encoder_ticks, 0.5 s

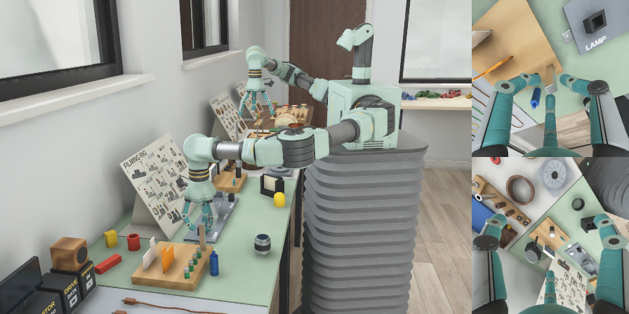R joints 114 71 -87 118 -124 139 87, 367 -370 318, 0 0 -100, 0 100 0, 142, tips 0 -82 147, 71 41 147, -71 41 147. L joints 85 39 -90 68 -125 104 -110, 602 321 111, 0 0 -100, -27 -96 0, 37, tips 0 26 147, 23 -13 146, -23 -13 146. Torso joints 430. Base. Camera 553 1430 670, -5 -95 -30, -100 6 -2
3346,2857,1061,3392,641,3630,3040,142,0,-82,147,71,41,147,-71,41,147,3017,2497,1028,2818,625,3232,795,37,0,26,147,23,-13,146,-23,-13,146,430,0,0,2048

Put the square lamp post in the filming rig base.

3346,2857,1061,3393,641,3630,3041,142,0,-82,147,71,41,147,-71,41,147,3012,2497,1029,2818,624,3227,798,21,0,16,147,16,-9,146,-17,-9,146,430,0,0,2048
